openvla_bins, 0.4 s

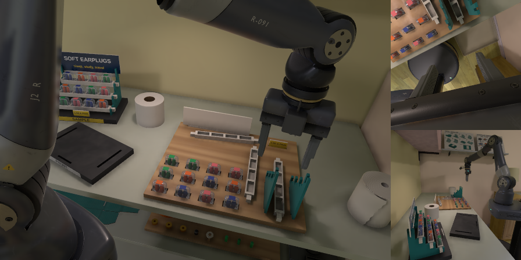R 168 48 515, -5 82 57, 92 27 -29, 72. Base. Camera 1320, 5 -81 -58

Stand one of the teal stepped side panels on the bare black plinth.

147 117 190 128 102 111 42 128 128 128
